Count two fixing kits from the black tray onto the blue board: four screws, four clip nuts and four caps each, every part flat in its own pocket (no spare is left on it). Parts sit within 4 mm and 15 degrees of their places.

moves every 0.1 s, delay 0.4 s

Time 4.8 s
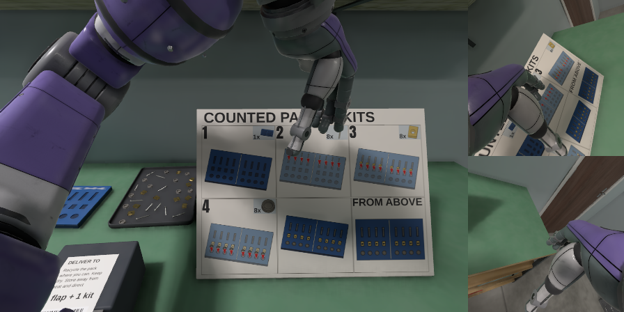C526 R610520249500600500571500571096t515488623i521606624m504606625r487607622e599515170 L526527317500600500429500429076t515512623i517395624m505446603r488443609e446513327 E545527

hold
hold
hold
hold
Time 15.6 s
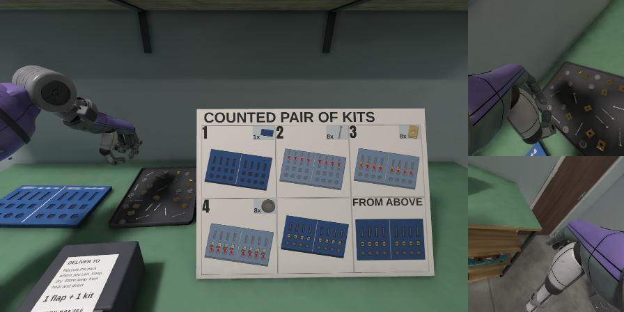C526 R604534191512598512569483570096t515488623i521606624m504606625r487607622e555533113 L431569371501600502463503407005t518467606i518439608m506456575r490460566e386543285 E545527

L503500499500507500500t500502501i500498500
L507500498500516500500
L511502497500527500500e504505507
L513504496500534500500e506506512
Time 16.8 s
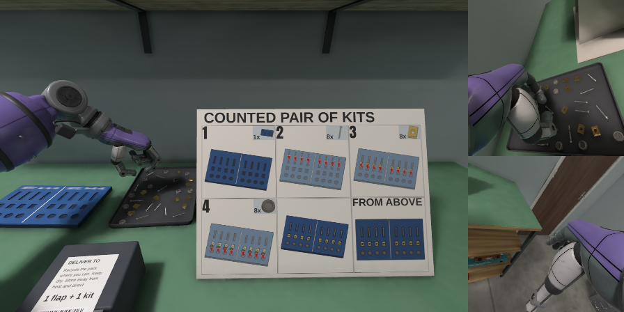C526 R604534191512598512569483570096t515488623i521606624m504606625r487607622e555533113 L441575368503600501405503468007t518469607i518437608m506456575r490460566e393543297 E545527

L503512499500508500500
hold
hold
hold
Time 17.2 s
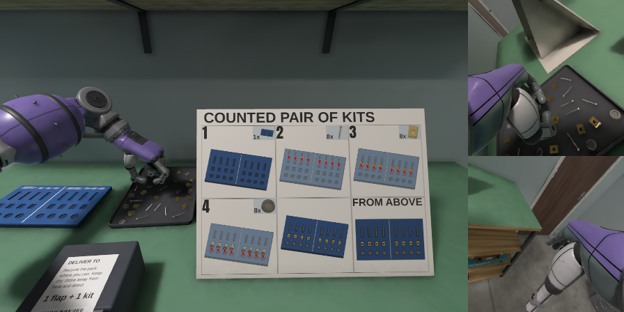C526 R604534191512598512569483570096t515488623i521606624m504606625r487607622e555533113 L446583366503600499401504516007t518469607i518437608m506456575r490460566e399541305 E545527

hold
hold
L499500500
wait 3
L499489505500497500500t500498499i500502499m500500499
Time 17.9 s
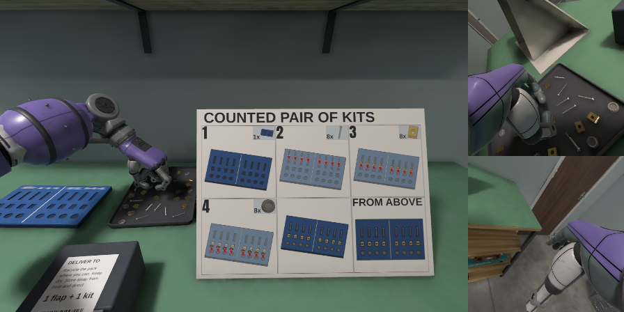C526 R604534191512598512569483570096t515488623i521606624m504606625r487607622e555533113 L446584366503600499402504518007t518469607i518437608m506456575r490460566e399540305 E545527

L497478513500493500500t500495498i500504498m500500498r500500498
L493472529500485500500t500498499i500501499m500500499r501500500
L489473546500476500500t500497499i500502499m500500499r500500499
L487480555500471500500t500502501i500499501m500500501r500500501
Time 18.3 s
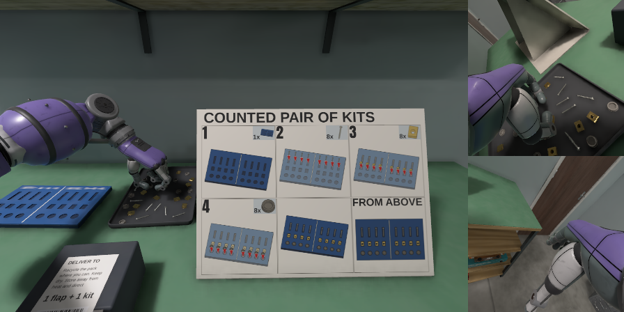C526 R604534191512598512569483570096t515488623i521606624m504606625r487607622e555533113 L446581367504600499401504515006t518468606i518438607m506456574r490460566e399540305 E545527

L487487557501470501500
L489494547501475501500
L493500530501483501500
L496502515501491501500
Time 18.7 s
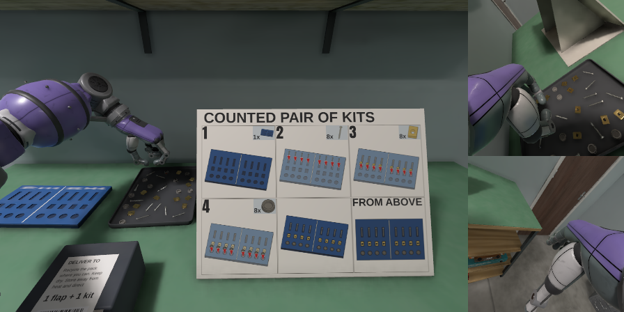C526 R604534191512598512569483570096t515488623i521606624m504606625r487607622e555533113 L442572383504600500401504486002t518465606i518439607m506456573r490460565e406537313 E545527

L498501506
hold
hold
L500500497500492500500t500502500i500499500
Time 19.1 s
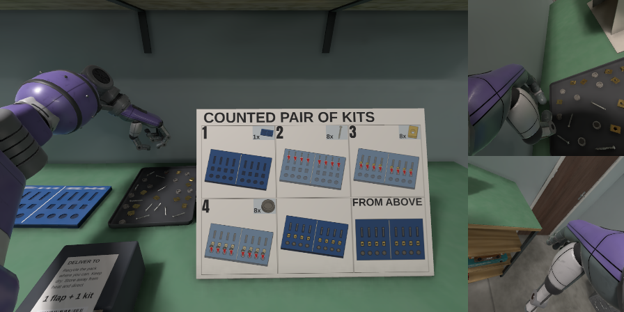C526 R604534191512598512569483570096t515488623i521606624m504606625r487607622e555533113 L438571398503600501408503460005t518468606i518438608m506456574r490460566e414534319 E545527

L501499493500483500500
L502500488500473500500t500501500
L503501484501465499500
L503502482501461499500
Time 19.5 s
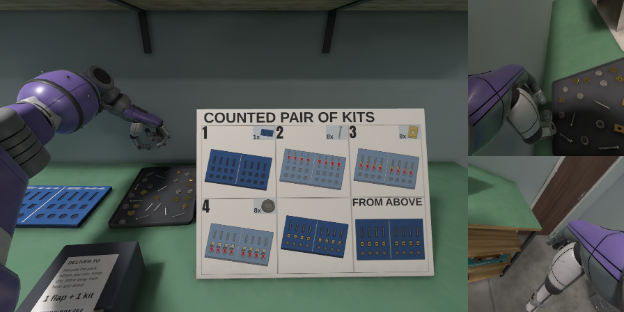C526 R604534191512598512569483570096t515488623i521606624m504606625r487607622e555533113 L438571397502600501412503453006t518469606i518438608m506456574r490460566e412535317 E545527

L504502482500461499500
L504504483500461499500e486504484
L504505483500460499500e492504490
L504506483500460499500
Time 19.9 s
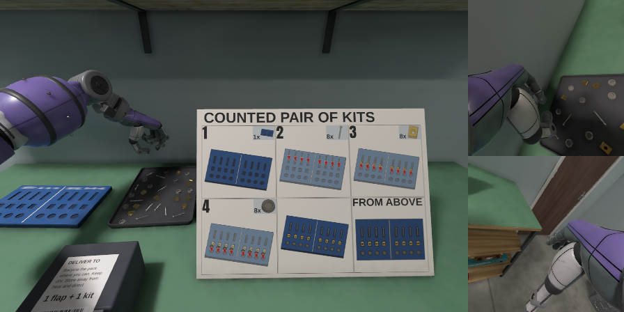C526 R604534191512598512569483570096t515488623i521606624m504606625r487607622e555533113 L439571391501600504447504415007t518469606i518437608m506456574r490460566e398539304 E545527

L503507483499460499500
L503508484499461500500
L503509484499460500500
L503512484499460500500
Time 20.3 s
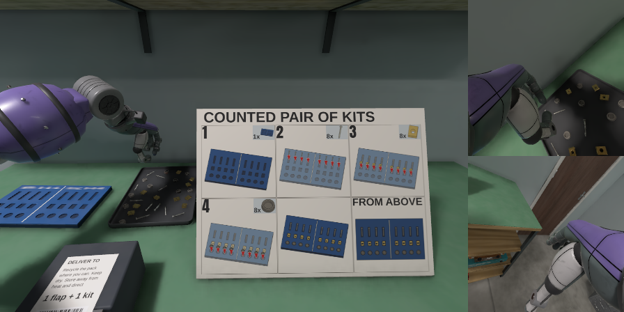C526 R604534191512598512569483570096t515488623i521606624m504606625r487607622e555533113 L440573384500600504496504400007t518469606i518437608m506456574r490460566e394540299 E545527

L503516484499462500500
L503518488499470501500
L502517493499482501500
L501512497499491500500
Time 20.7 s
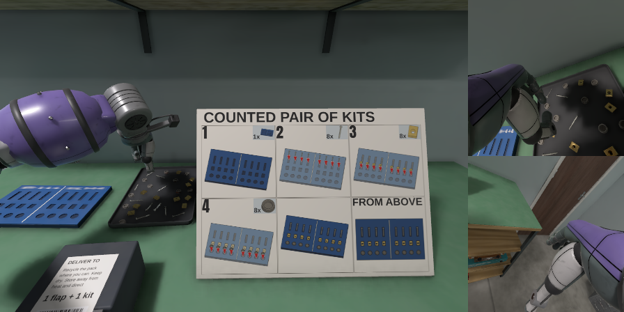C526 R604534191512598512569483570096t515488623i521606624m504606625r487607622e555533113 L441577377499600504552504415007t518469606i518437608m506456574r490460566e398538304 E545527

hold
hold
hold
L504507504499511501500t500502500i499498500
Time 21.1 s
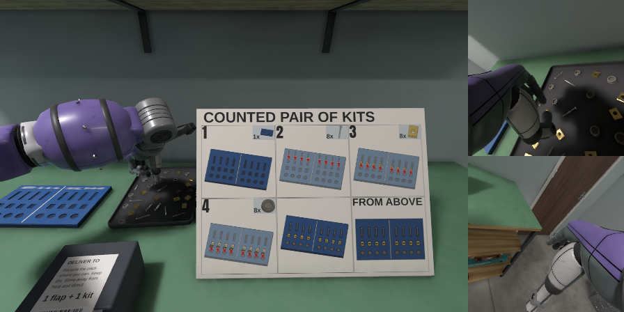C526 R604534191512598512569483570096t515488623i521606624m504606625r487607622e555533113 L442583374498600503575504435007t518469606i518437608m506456574r490460566e402538309 E545527

L507514509499519501500
L508520511500514500500
L508523511
L506520506500501500500
L502513502
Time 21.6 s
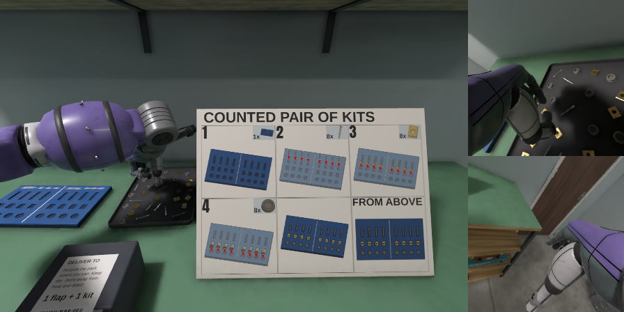C526 R604534191512598512569483570096t515488623i521606624m504606625r487607622e555533113 L443585375497600502569504427008t518470606i518436608m506456574r490460566e402538309 E545527

L500507500
hold
hold
L499503500
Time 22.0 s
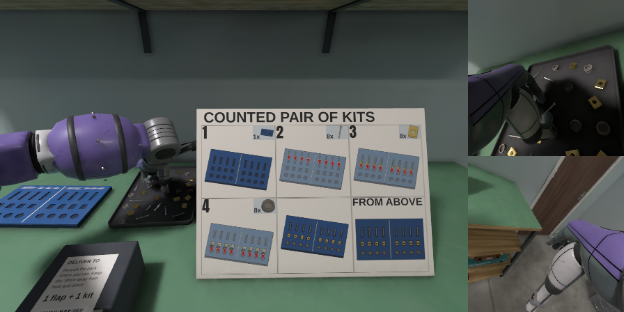C526 R604534191512598512569483570096t515488623i521606624m504606625r487607622e555533113 L446594378497600502562504422010t518471606i518435608m506456574r490460566e404538310 E545527

L499502500
Lt500500502i500501501
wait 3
Lt500498501i500503500
Lt500495500i501505500
Li501505500
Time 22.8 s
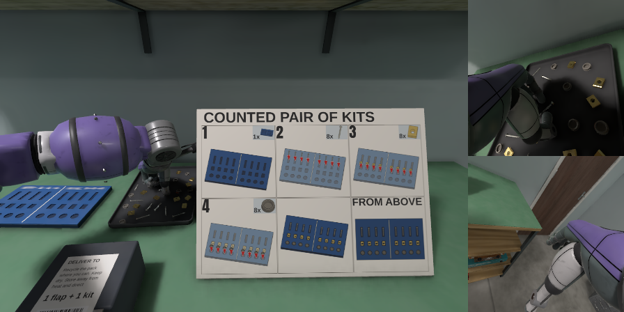C526 R604534191512598512569483570096t515488623i521606624m504606625r487607622e555533113 L446594379498600503562504422009t517470606i518436608m506456574r490460566e404538311 E545527

Li501505500
Li500505500
Lt500498500i500505500
Lt500498500i500505500
Lt500497500i500505500
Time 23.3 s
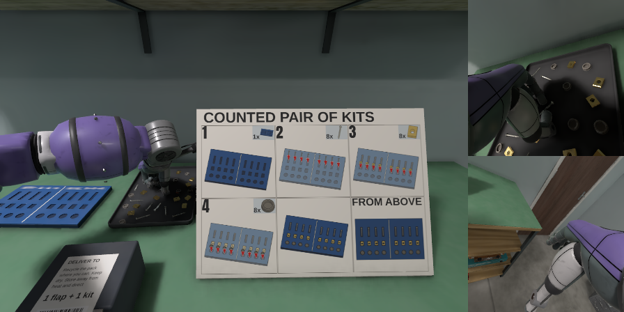C526 R604534191512598512569483570096t515488623i521606624m504606625r487607622e555533113 L446594378498600503562504422004t517467606i519440608m506456574r490460566e404538311 E545527

Lt500496500i500505500
hold
Lt500497500
Lt500497500i500502500
Lt500496500
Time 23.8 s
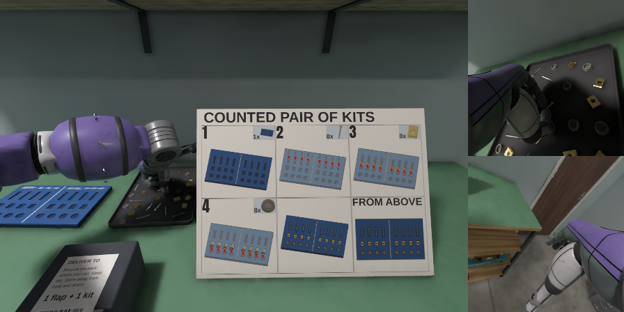C526 R604534191512598512569483570096t515488623i521606624m504606625r487607622e555533113 L446594379498600503562504422000t517464606i519447608m506456574r490460566e404538310 E545527

Lt500501500i500501500
Lt501499499i501503499r500500499
Lt501497498i501504498m500500497r500500497
L500501499
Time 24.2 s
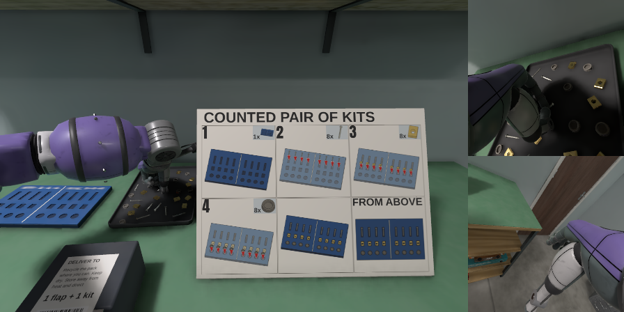C526 R604534191512598512569483570096t515488623i521606624m504606625r487607622e555533113 L446594379498600503562504422000t517461607i519447608m506456574r490460566e404538310 E545527

L501497499m500500497r500500497
L501492499m500500497r500500497
L500486500m500500497
L499483500m500500497r500500497
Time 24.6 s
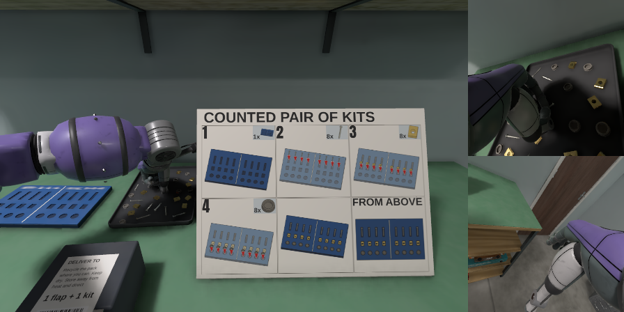C526 R604534191512598512569483570096t515488623i521606624m504606625r487607622e555533113 L446594379498600503562504422000t518461606i520448607m506456572r490460564e404538310 E545527

L499490500
L500496500m500500497r500499498
hold
hold
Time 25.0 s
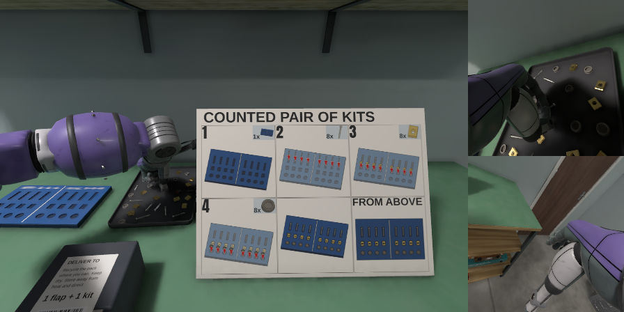C526 R604534191512598512569483570096t515488623i521606624m504606625r487607622e555533113 L446589378497600503562504422000t518461606i519448608m506456568r490460561e403538310 E545527

L493492500500498500500m500499499r500499499
L483484499500495499500
Re500499500 L466482496500491499500e487503486
L453484494500487500500e483505482
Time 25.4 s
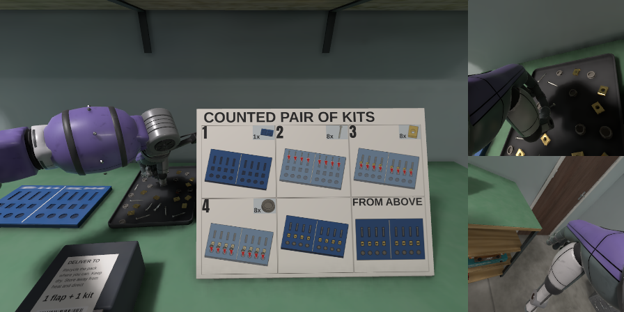C526 R604534191512598512569483570096t515488623i521606624m504606625r487607622e555533113 L446588378497600503562504422000t518461606i519448608m506456565r490459558e403538310 E545527

L446488494500485500500e484504480
L443492494499485501500e484503480
L443494494499485501500
L442495494500484500500
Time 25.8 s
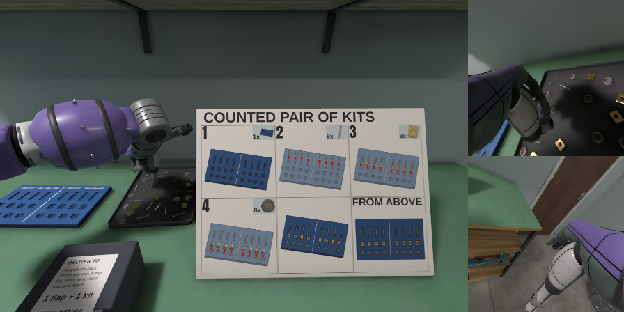C526 R604534191512598512569483570096t515488623i521606624m504606625r487607622e555533113 L436582377498600502570503428000t518461606i519448608m506455564r490458557e398539305 E545527

L442498493500484500500
L442499493500484501500
L443500494500485501500e494503490
L442501494500484501500
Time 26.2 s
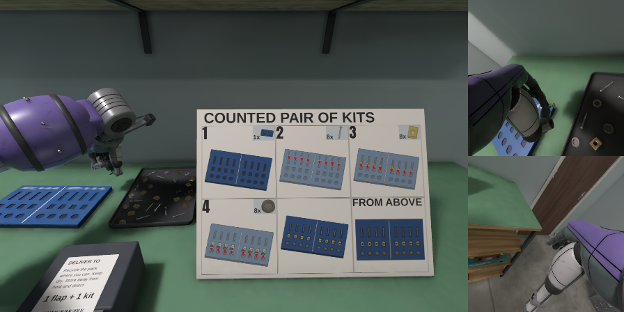C526 R604534191512598512569483570096t515488623i521606624m504606625r487607622e555533113 L408578374498600501586503449000t518461606i519448608m506455564r490458557e392540296 E545527

L444503494500484501500
L442505494501484501500
L444508494501485501500
L447511494500486501500
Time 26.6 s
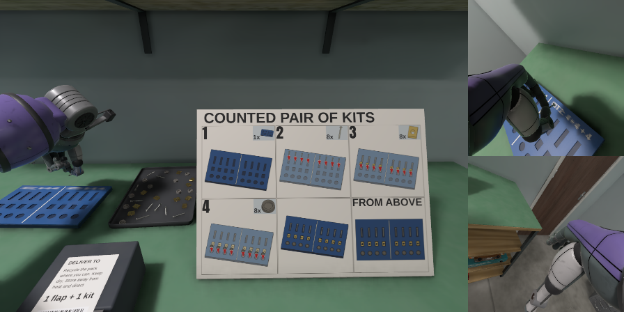C526 R604534191512598512569483570096t515488623i521606624m504606625r487607622e555533113 L383578371497600500595502470000t518461606i519448608m506455564r490458557e389540291 E545527

L462514496500490501500
L477514498501494501500
L491508500501497501500
R500500500 L497503500
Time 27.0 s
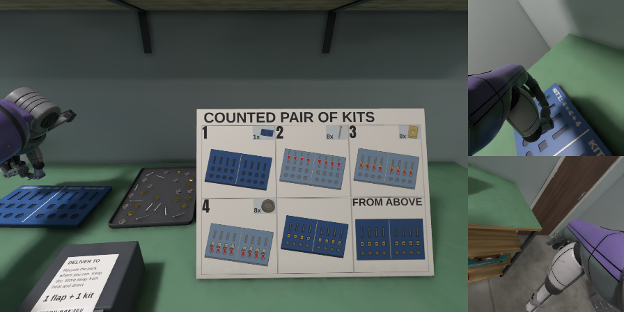C526 R604534191512598512569483570096t515488623i521606624m504606625r487607622e555533113 L359581368497600499600503493000t518461606i519448608m506455564r490458557e389539291 E545527

hold
hold
L500509498500501500500
L500516497e497508495
